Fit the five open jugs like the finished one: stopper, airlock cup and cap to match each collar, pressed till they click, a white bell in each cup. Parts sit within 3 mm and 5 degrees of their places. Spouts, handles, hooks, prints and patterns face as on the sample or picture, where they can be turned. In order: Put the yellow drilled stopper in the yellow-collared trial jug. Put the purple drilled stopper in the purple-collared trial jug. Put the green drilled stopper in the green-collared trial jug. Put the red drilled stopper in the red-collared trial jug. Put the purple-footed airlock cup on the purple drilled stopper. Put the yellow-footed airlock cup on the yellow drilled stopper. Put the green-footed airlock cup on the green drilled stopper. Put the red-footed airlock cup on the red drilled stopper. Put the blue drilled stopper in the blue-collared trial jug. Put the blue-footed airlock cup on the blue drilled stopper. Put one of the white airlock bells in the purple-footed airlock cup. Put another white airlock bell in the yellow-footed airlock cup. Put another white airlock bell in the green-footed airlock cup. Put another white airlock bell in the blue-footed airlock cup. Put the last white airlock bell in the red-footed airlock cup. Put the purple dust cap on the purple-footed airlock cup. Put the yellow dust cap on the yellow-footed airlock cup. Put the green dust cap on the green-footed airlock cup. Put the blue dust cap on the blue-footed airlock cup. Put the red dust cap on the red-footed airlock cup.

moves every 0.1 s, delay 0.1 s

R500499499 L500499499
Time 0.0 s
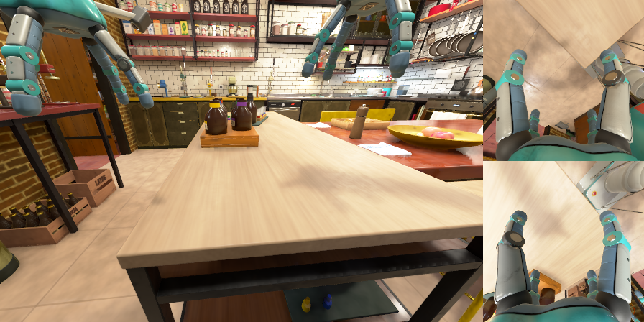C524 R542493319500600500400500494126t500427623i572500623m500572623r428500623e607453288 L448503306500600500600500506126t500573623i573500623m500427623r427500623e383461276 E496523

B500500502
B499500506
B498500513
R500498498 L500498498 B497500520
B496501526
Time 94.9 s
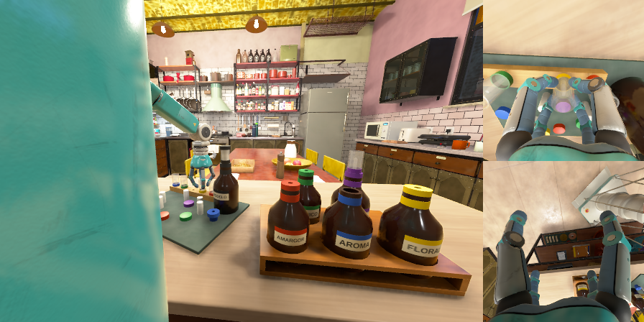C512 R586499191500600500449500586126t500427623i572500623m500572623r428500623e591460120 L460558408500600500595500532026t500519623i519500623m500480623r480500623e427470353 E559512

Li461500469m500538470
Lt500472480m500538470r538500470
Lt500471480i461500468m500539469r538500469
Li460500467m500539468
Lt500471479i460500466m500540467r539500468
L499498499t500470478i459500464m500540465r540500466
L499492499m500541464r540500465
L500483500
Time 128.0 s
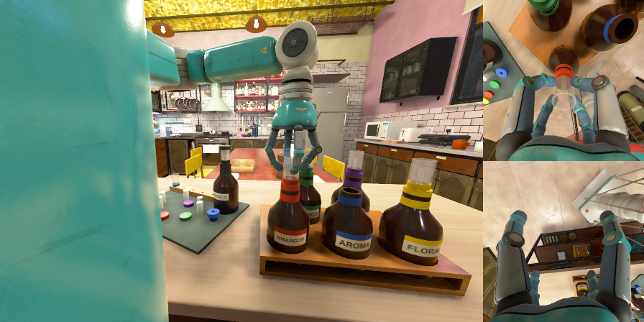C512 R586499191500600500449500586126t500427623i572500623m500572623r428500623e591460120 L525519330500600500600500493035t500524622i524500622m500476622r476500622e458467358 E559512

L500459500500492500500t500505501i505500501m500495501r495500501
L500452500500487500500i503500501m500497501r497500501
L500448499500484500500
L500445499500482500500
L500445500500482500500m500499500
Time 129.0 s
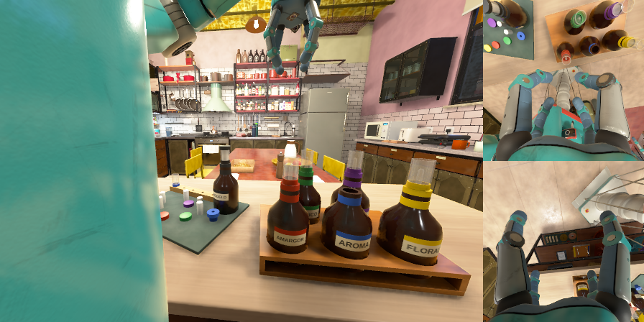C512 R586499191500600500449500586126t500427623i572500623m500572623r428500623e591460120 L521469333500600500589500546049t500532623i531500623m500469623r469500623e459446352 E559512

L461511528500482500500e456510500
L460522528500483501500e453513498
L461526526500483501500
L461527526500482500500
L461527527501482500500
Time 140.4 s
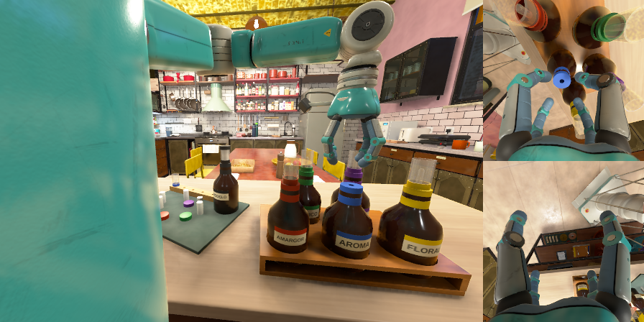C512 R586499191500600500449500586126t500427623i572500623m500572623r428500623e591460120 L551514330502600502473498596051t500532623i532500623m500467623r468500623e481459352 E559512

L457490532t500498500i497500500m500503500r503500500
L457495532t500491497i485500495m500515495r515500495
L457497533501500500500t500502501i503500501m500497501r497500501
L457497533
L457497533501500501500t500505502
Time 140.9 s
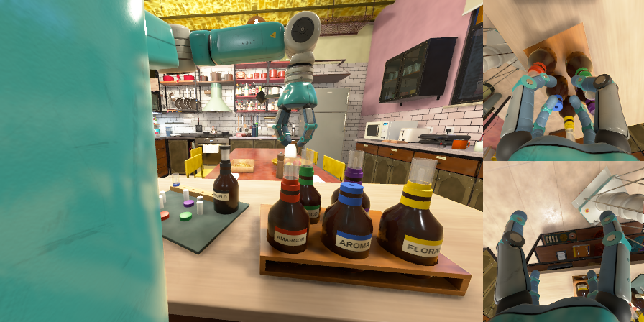C512 R586499191500600500449500586126t500427623i572500623m500572623r428500623e591460120 L529509347501600503473497596032t500524621i522500621m500478620r478500620e457457356 E559512

L457496532
L457497533m500498501r498500501
L457497533501500500500
L457497533
L457496533501500501500
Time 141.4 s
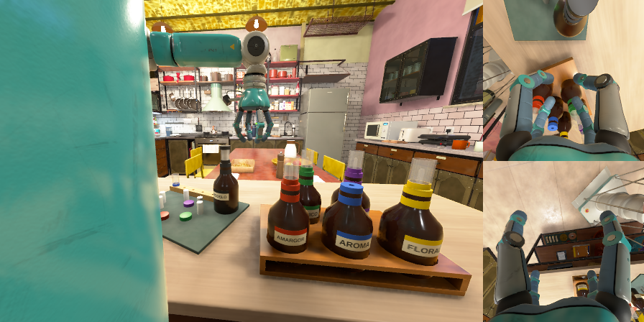C512 R586499191500600500449500586126t500427623i572500623m500572623r428500623e591460120 L506508365500600504473496596045t500529623i528500623m500471623r471500623e434457352 E559512

L457496533501500501500
L457497533
L456497533501500500500
L457497533
L457497533501500501500
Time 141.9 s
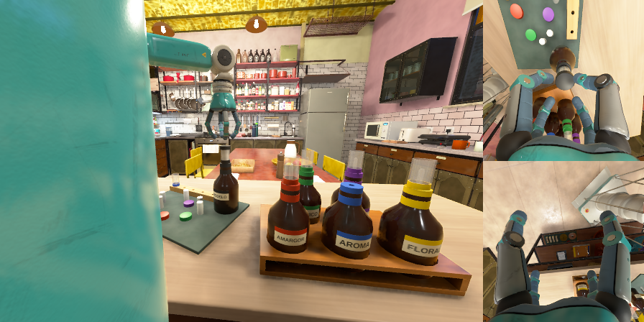C512 R586499191500600500449500586126t500427623i572500623m500572623r428500623e591460120 L483507383500600505473495596045t500529623i528500623m500471623r471500623e419456345 E559512

L457497533
L457496533501500501500
L457496532502500501500
L457497532
L457497533
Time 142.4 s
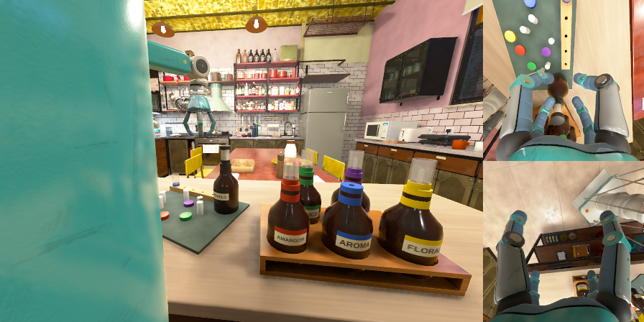C512 R586499191500600500449500586126t500427623i572500623m500572623r428500623e591460120 L460505401499600506473494596045t500529623i528500623m500471623r471500623e414455342 E559512

L457497533
L457498533501500501500
L457500532
L460509530502500501500
L463521528
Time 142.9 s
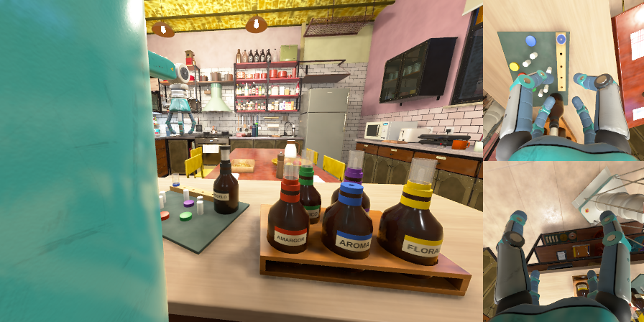C512 R586499191500600500449500586126t500427623i572500623m500572623r428500623e591460120 L437505419499600507473493596045t500529623i528500623m500471623r471500623e419457346 E559512

L471533522e522515515
L481543514501500501500
L490549507
L494552502
L498545500501500500500
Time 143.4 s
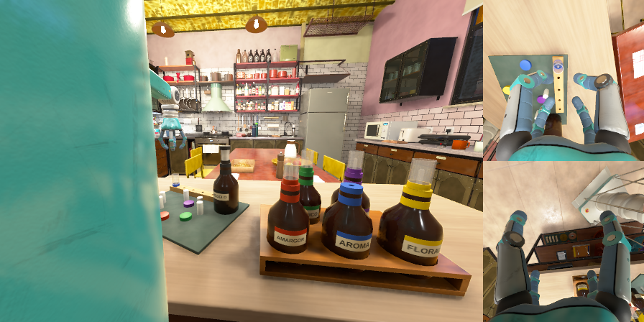C512 R586499191500600500449500586126t500427623i572500623m500572623r428500623e591460120 L424525429498600509473491596045t500529623i528500623m500471623r471500623e428465352 E559512

L500537499
L500525499
L500516500
L500508500
hold
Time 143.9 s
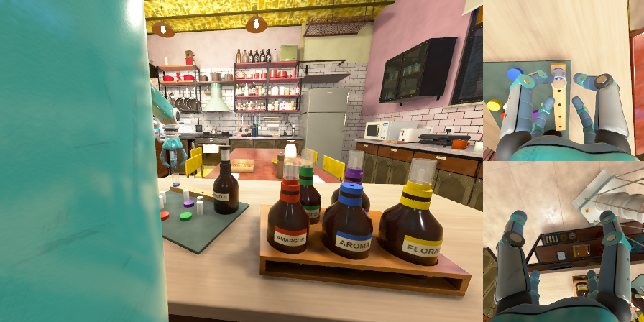C512 R586499191500600500449500586126t500427623i572500623m500572623r428500623e591460120 L424543429498600509473491596045t500529623i528500623m500471623r471500623e429472354 E559512

hold
hold
L501498495498500500500
L502498492495500499500
L501498494
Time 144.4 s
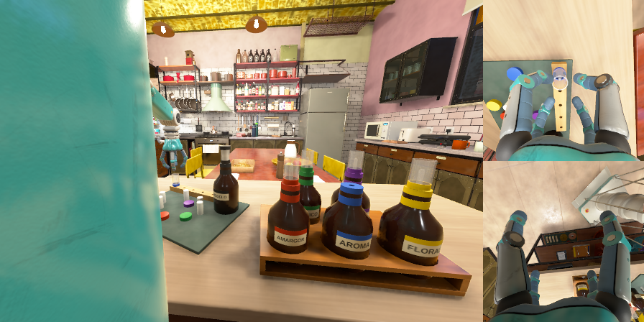C512 R586499191500600500449500586126t500427623i572500623m500572623r428500623e591460120 L425544428498600507473493596045t500529623i528500623m500471623r471500623e429472354 E559512

hold
hold
hold
L500506499
L500514499
L500521500
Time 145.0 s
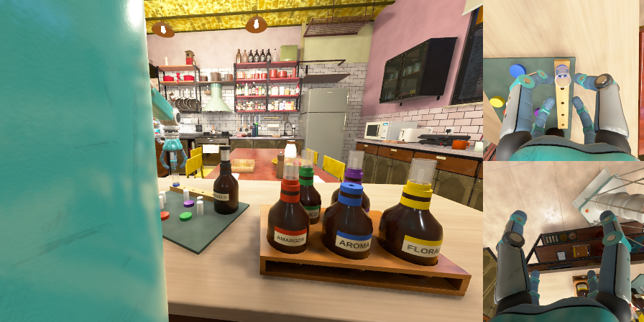C512 R586499191500600500449500586126t500427623i572500623m500572623r428500623e591460120 L425545427499600505473495596045t500529623i528500623m500471623r471500623e429473354 E559512

L499524500
L499523500
L499519499
L499513500
L500507500
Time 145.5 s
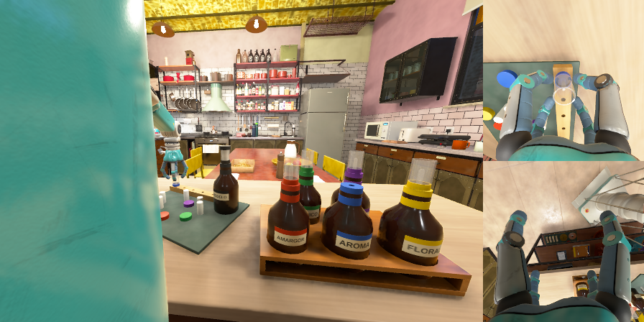C512 R586499191500600500449500586126t500427623i572500623m500572623r428500623e591460120 L425557427499600505473495596045t500529623i528500623m500471623r471500623e432481356 E559512

hold
hold
Lt500496500i497500500m500505500r504500500
L499499500t500488500i489500500m500512500r512500500
Lm500512500r512500500
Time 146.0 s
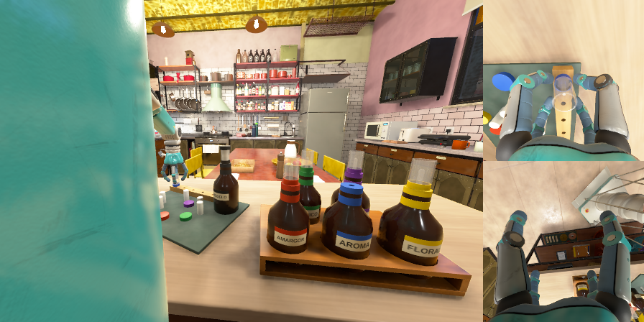C512 R586499191500600500449500586126t500427623i572500623m500572623r428500623e591460120 L425559427499600505473495596041t500527623i527500623m500472623r472500623e432482356 E559512

Lt500496500i496500500m500504499r504500499
Lt500490495i485500493m500516492r516500492
Lt500478486i470500480m500533478r532500479
Lt500469477i459500465m500543463r542500464
hold
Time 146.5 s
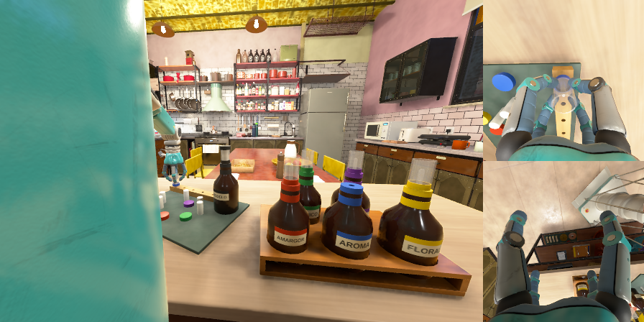C512 R586499191500600500449500586126t500427623i572500623m500572623r428500623e591460120 L425559427499600505473495596025t500518622i519500622m500481622r481500622e432483356 E559512

Li461500467m500541465r540500466
hold
hold
L500492499
L500483499
L499472500
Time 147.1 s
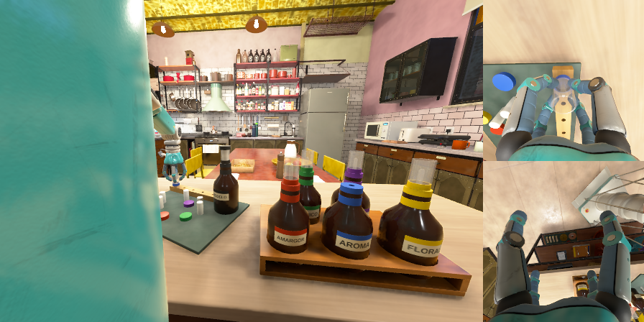C512 R586499191500600500449500586126t500427623i572500623m500572623r428500623e591460120 L425558427499600505473495596024t500518622i518500621m500481622r481500622e432481356 E559512

L499465500
L500455500
L500448500
L500444500
L500444499
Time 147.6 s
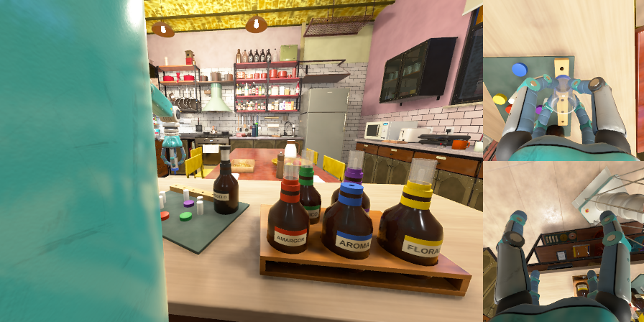C512 R586499191500600500449500586126t500427623i572500623m500572623r428500623e591460120 L425538427499600505473495596024t500518622i518500621m500481622r481500622e428470353 E559512

L501445497
L502446495
L502445491499499500500
L503446487
L509450484
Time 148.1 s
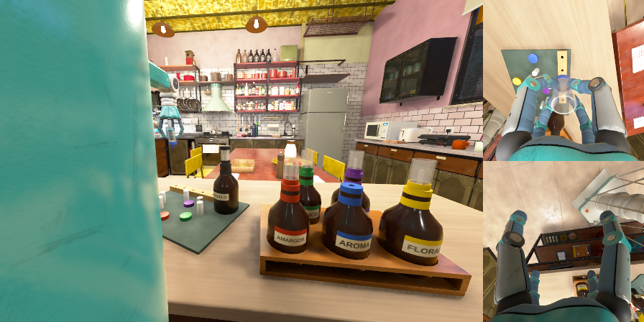C512 R586499191500600500449500586126t500427623i572500623m500572623r428500623e591460120 L425508425499600505473495596024t500518622i518500621m500481622r481500622e425460350 E559512

L517455482
L531471482
L543489483
L547501478499500499500
L546505471
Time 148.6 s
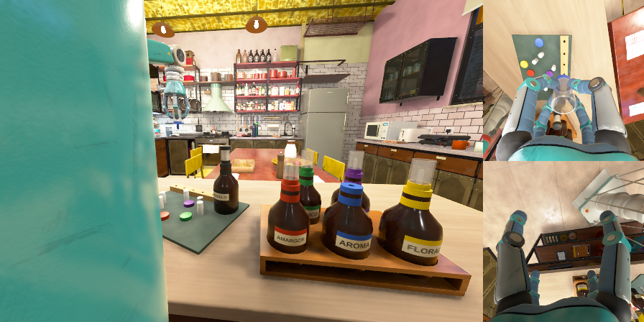C512 R586499191500600500449500586126t500427623i572500623m500572623r428500623e591460120 L438490415498600505472495596024t500518622i518500621m500481622r481500622e420456346 E559512

L543505466
L543505466
L543505467
L544505467
L544505466499501499500
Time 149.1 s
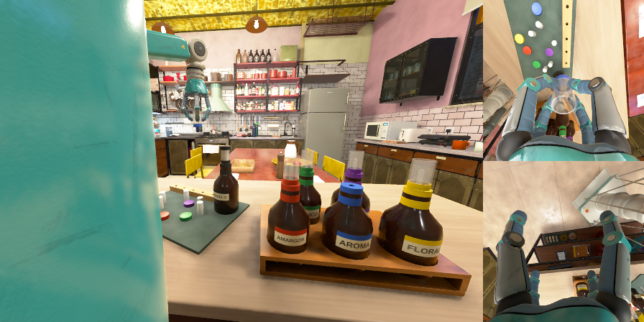C512 R586499191500600500449500586126t500427623i572500623m500572623r428500623e591460120 L462493398498600505472495596024t500518621i518500621m500481622r481500622e416455343 E559512

L543505466
L542505467
L543505467
L544505467
L543504467e523497510
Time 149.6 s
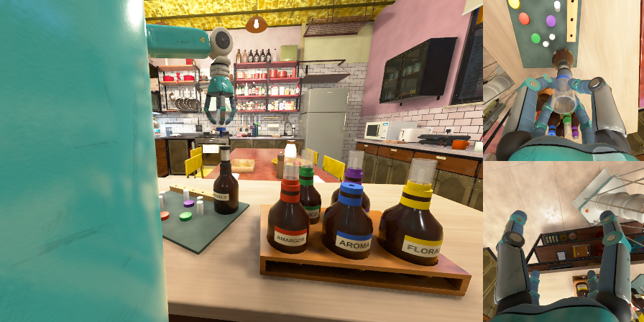C512 R586499191500600500449500586126t500427623i572500623m500572623r428500623e591460120 L485496380499600504473496596024t500518621i518500621m500481622r481500622e422455347 E559512

L542504467
L544504465500500499500
L544506466
L543505467
L543504467499500499500
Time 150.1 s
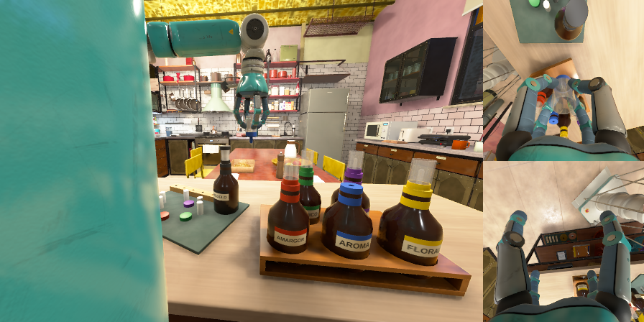C512 R586499191500600500449500586126t500427623i572500623m500572623r428500623e591460120 L509499362499600504473496596024t500518621i518500621m500481622r481500622e438454352 E559512

L542504466
L542505466
L543505467e546496499
L543504467
L542504467
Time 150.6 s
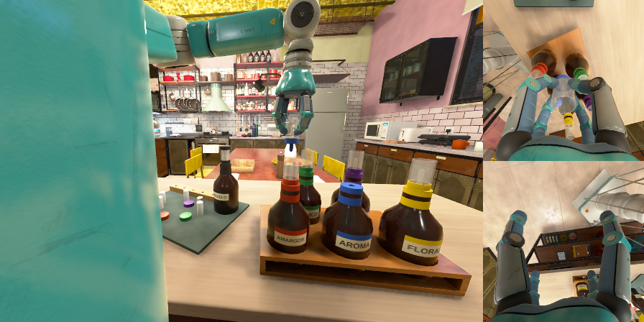C512 R586499191501600500449500586126t500427623i572500623m500572623r428500623e591460120 L532503344500600504473496596024t500518621i518500621m500481622r481500622e461453354 E559512

L542506467
L541508468
L534512474
L524516481
L512517490
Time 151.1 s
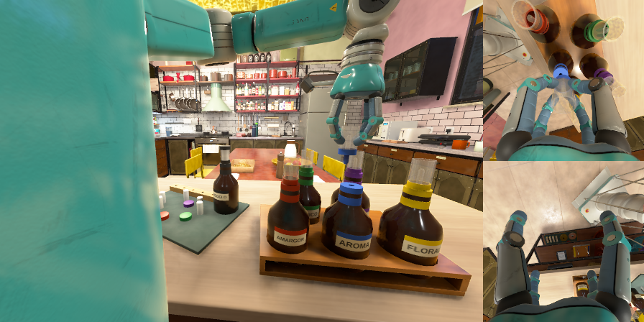C512 R586499191500600500449500586126t500427623i572500623m500572623r428500623e591460120 L554507328499600504473496596024t500518621i518500621m500481622r481500622e485454349 E559512

L503514497
L499507499
L499501499
hold
hold
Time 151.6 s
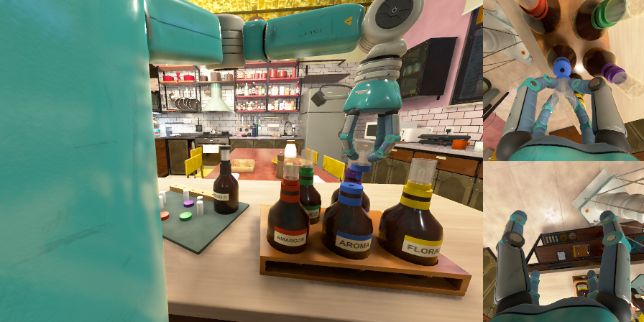C512 R586499191500600500449500586126t500427623i572500623m500572623r428500623e591460120 L557513325500600504473496596024t500518621i518500621m500481622r481500622e490457348 E559512

L495500502
L493502503
L493504502
L496504501
L498503501
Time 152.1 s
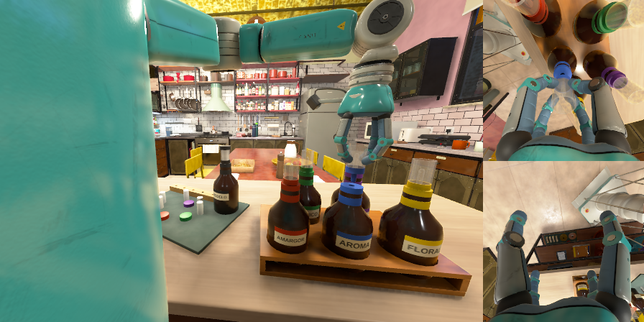C512 R586499191500600500449500586126t500427623i572500623m500572623r428500623e591460120 L555515326500600504473496596024t500518621i518500621m500481622r481500622e488458349 E559512

L499503500
L499504499
L499506499
L499507499
L499509500
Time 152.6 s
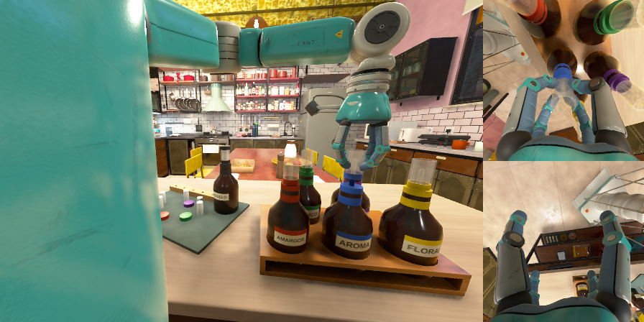C512 R586499191500600500449500586126t500427623i572500623m500572623r428500623e591460120 L555518326500600504473496596024t500518621i518500621m500481622r481500622e488459350 E559512

L499509500
L499509500
L499508499
L499510499
L499514500
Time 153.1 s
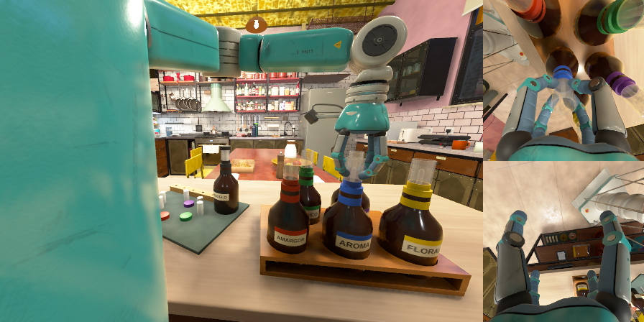C512 R586499191501600500449500586126t500427623i572500623m500572623r428500623e591461120 L555522326501600504473496596024t500518621i518500621m500481622r481500622e488461351 E559512

L499516500
L499516500
hold
L499516500499500502500
hold
L499514500t500477486i468500479m500534477r533500477
L499507500t500492496i487500495m500513494r513500494
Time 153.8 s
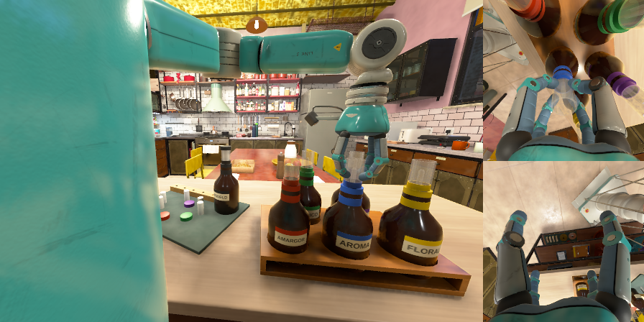C512 R586499191501600500449500586126t500427623i572500623m500572623r428500623e591461120 L556523326501600504473496596023t500518621i518500620m500481621r481500621e488462351 E559512

L499499500t500501500i500500501m500500501r500500501
L499498500t500502500i501500500m500498500r499500500
Lt500503500i502500500m500498500r498500500
Lt500503500i503500499m500497499r497500499
L499498500t500507501i507500500m500493500r493500500
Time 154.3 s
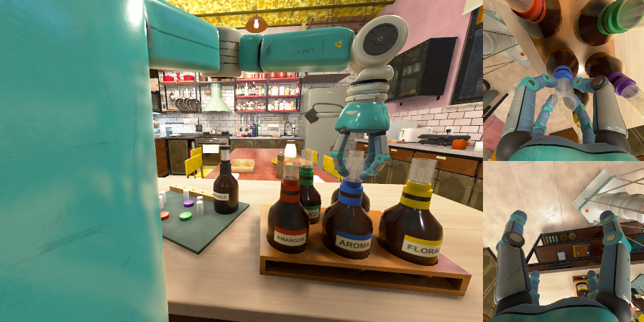C512 R586499191500600500449500586126t500427623i572500623m500572623r428500623e591460120 L555522326500600503473497596030t500521621i521500622m500478622r478500622e488461350 E559512

L499490500i507500501r492500500
L499479500t500505501m500495501r494500501
L498468500500501500500r497500501
L496461502500503500500i502500501e493481497
L486458507500506500500
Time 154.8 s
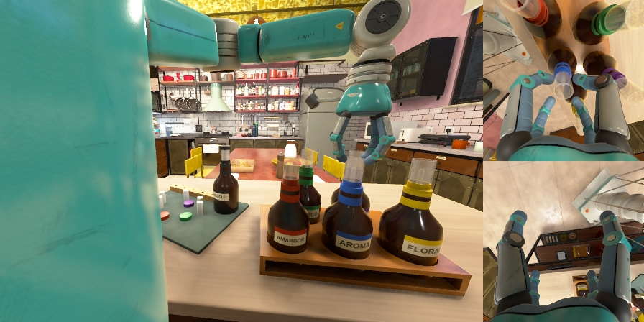C512 R586499191500600500449500586126t500427623i572500623m500572623r428500623e591460120 L554512326500600503474497597043t500528623i528500622m500472623r471500623e487458350 E559512

L475461512500507500500t500497500i497500500m500504500r504500500
L464472518499508500500t500496500i496500500r505500500
L457484522499508500500i495500500m500505500r505500500
L453494524500508501500t500497499i495500498m500505498r506500498
L452499524500508501500t500486495i480500491m500521491r521500491
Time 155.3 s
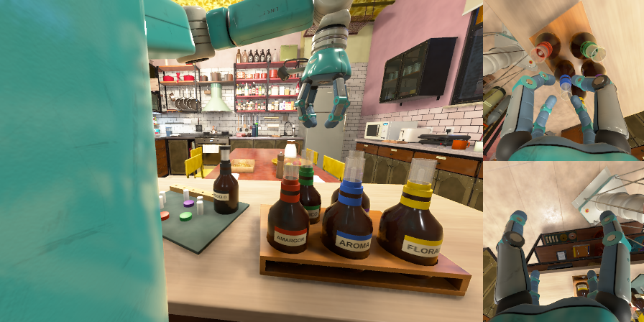C512 R586499191500600500449500586126t500427623i572500623m500572623r428500623e591460120 L538498335500600503488497599036t500525623i525500623m500475623r475500623e471451353 E559512

L452502524500508500500t500495498i491500497m500509497r509500497
L452502525499508500500t500485493i478500489m500522489r522500489
L452501525499508501500t500507503i510500505m500489505r489500505
L453501524500507501500t500508504
L453502524500507500500
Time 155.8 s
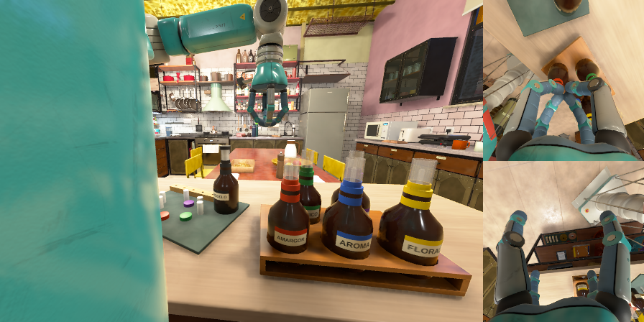C512 R586499191500600500449500586126t500427623i572500623m500572623r428500623e591460120 L512499349500600502503498600014t500516620i511500618m500488619r488500619e443454353 E559512

L453502525500508500500
L452501525500508500500
L453501524500508501500r499500500
L453503524500508501500
L453505524500508500500
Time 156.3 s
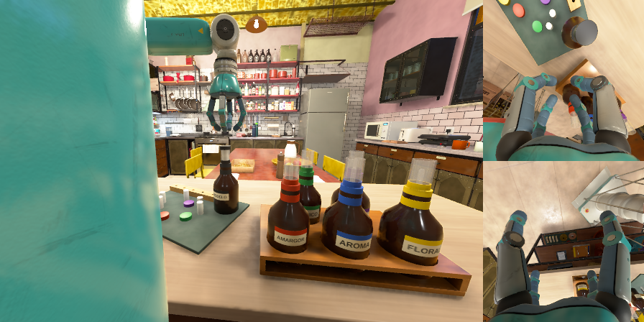C512 R586499191500600500449500586126t500427623i572500623m500572623r428500623e591460120 L487501362500600501517499599033t500523623i523500623m500477623r477500623e419455345 E559512

L455513523500508500500e472504480
L460523521500508500500e478506484
L470534516500508500500
L479544510500508501500
L489550505500508501500
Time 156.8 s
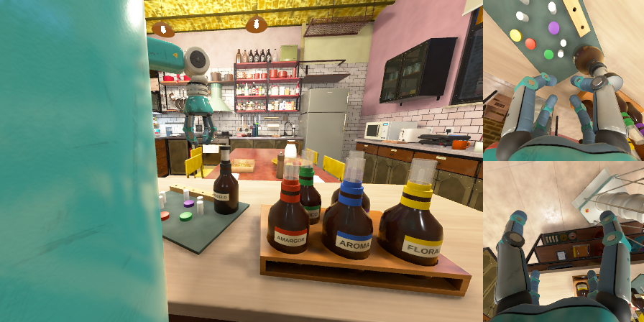C512 R586499191500600500449500586126t500427623i572500623m500572623r428500623e591460120 L467514373500600500531500595033t500524623i523500623m500477623r477500623e406456335 E559512

L496551501500508500500
L499552500500508500500
L499550500500508500500
L499543499500507500500
L499535499500506499500
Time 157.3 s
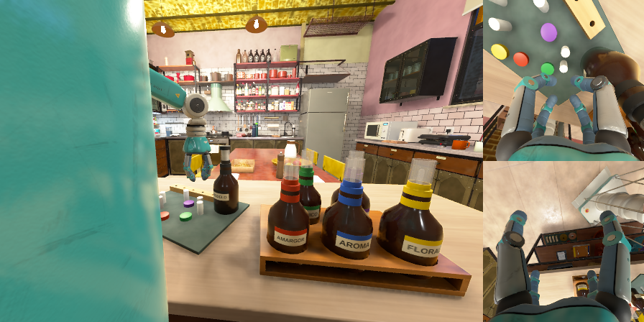C512 R586499191500600500449500586126t500427623i572500623m500572623r428500623e591460120 L465541374499600500545501589034t500524623i523500623m500477623r477500623e409457339 E559512

L500525499501504499500
L500517500501503500500
L500508500500501500500
hold
hold
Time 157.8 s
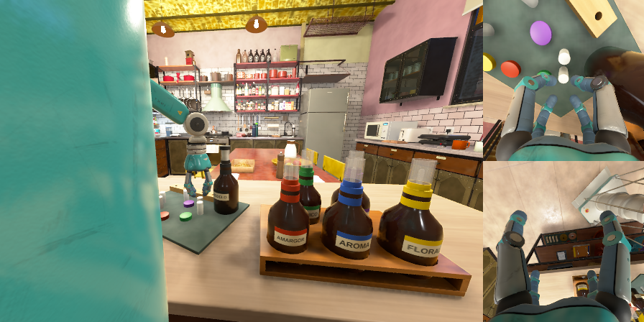C512 R586499191500600500449500586126t500427623i572500623m500572623r428500623e591460120 L465552374500600500550500587034t500524623i523500623m500477623r477500623e414458343 E559512

hold
L499506500500501500500
L499514500500502500500
L499518500500502500500
L499518500500502500500
L499514500500502500500
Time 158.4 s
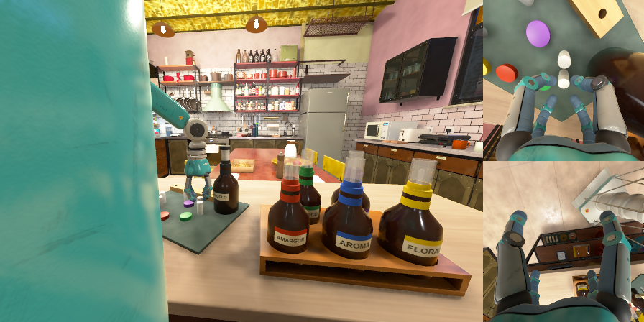C512 R586499191500600500449500586126t500427623i572500623m500572623r428500623e591460120 L465557374500600500552500586034t500524623i523500623m500477623r477500623e416459345 E559512

L500508500500502500500
hold
L499500499
Lt500496500i496500500m500504500r504500500
Lt500488500i489500500m500511500r511500500
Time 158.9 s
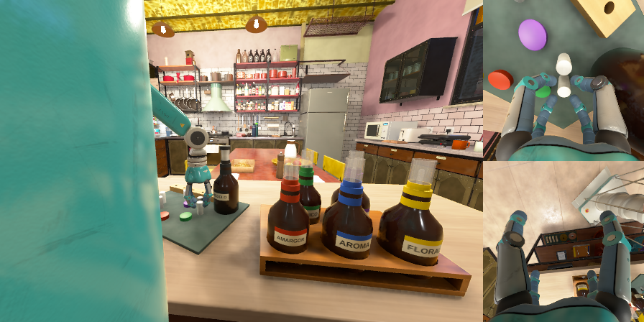C512 R586499191500600500449500586126t500427623i572500623m500572623r428500623e591460120 L465562374500600500554500584034t500524623i523500623m500477623r477500623e418460346 E559512

L500499500t500491496i488500495m500513495r512500495
Lt500498500i498500500m500503500r503500500
Lt500498499i497500499m500504499r504500499
Lt500485493i480500489m500520489r520500489
Lt500473482i464500472m500535472r536500472
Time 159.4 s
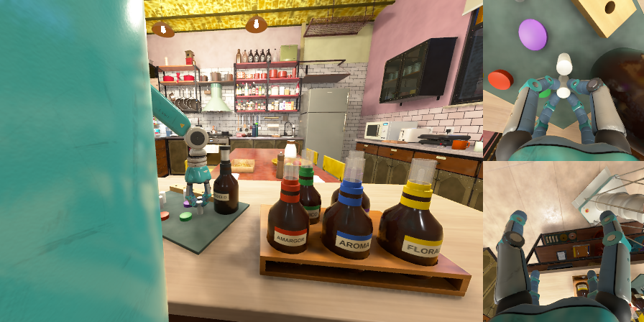C512 R586499191500600500449500586126t500427623i572500623m500572623r428500623e591460120 L465562374500600500554500584019t500516623i516500622m500484623r484500623e418461346 E559512

Lt500470476i461500463m500540462r540500462
Lr539500463
Li462500464m500538464r538500464
Li462500465
hold
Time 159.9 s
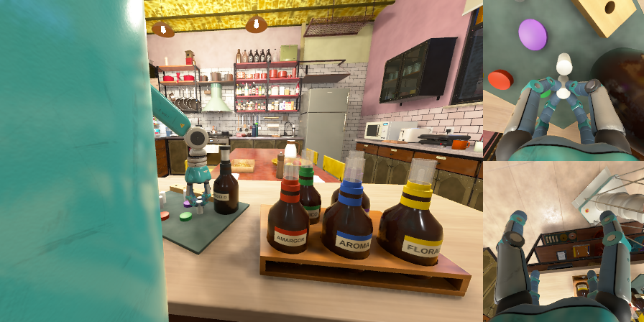C512 R586499191500600500449500586126t500427623i572500623m500572623r428500623e591460120 L465562374500600500554500584013t500513621i513500621m500487621r487500621e418461346 E559512

hold
L500492500
L500483500
L500473500
L500465500
L500455500e480495484
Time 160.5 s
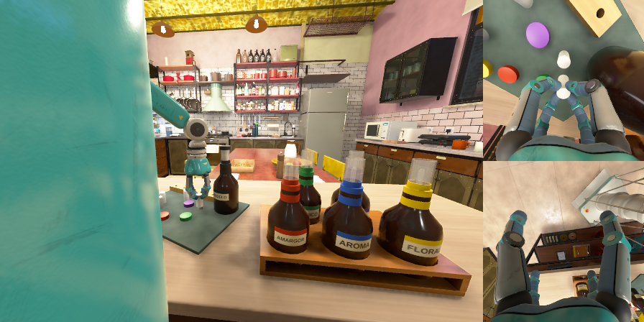C512 R586499191500600500449500586126t500427623i572500623m500572623r428500623e591460120 L465554374500600500554500584013t500513621i513500621m500487621r487500621e415459344 E559512

L500448500
L500445499
L500445499
L503445500
L507445499
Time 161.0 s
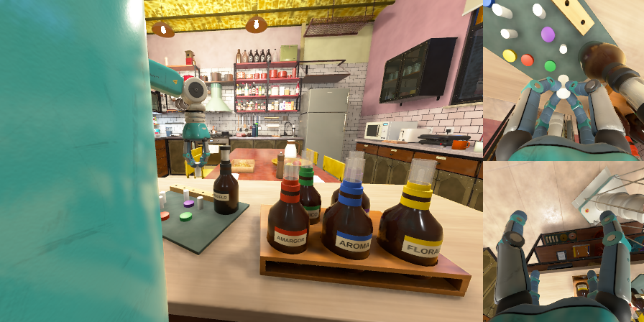C512 R586499191500600500449500586126t500427623i572500623m500572623r428500623e591461120 L465526374500600500554500584013t500513621i513500621m500487621r487500621e406457336 E559512

L518451496
L530458493
L541470491
L548482489
L552491488
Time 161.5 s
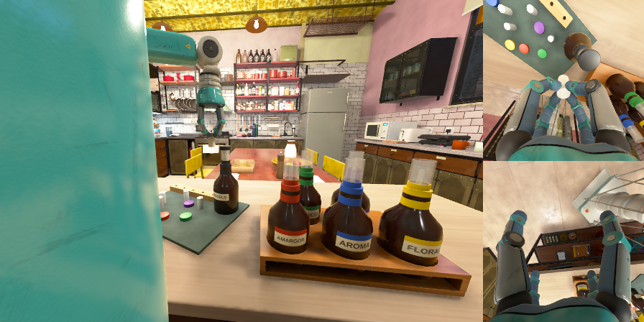C512 R586499191500600500449500586126t500427623i572500623m500572623r428500623e591461120 L480504371500600500554500584013t500513621i513500621m500487621r487500621e412455340 E559512

L553495487
L553496487
L553496487e545496516
L553496487e547496513
L553495487
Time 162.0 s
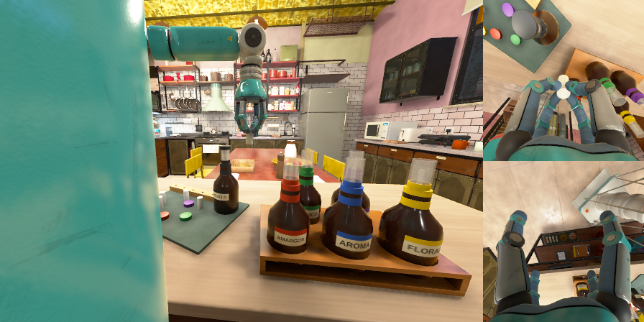C512 R586499191501600500449500586126t500427623i572500623m500572623r428500623e591460120 L508502364499600500554500584013t500513621i513500621m500487621r487500621e435455352 E559512

L552497487
L552497487
L552496487
L553496487
L553496487
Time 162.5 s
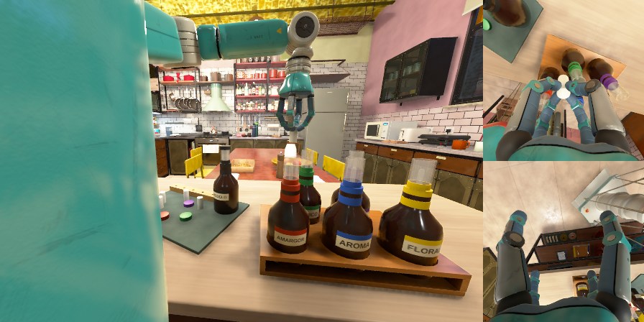C512 R586499191501600500449500586126t500427623i572500623m500572623r428500623e591460120 L537500357499600500554501584013t500513621i513500621m500487621r487500621e462454355 E559512

L552496487
L551496487501500499500
L551497487
L544499489
L535501491
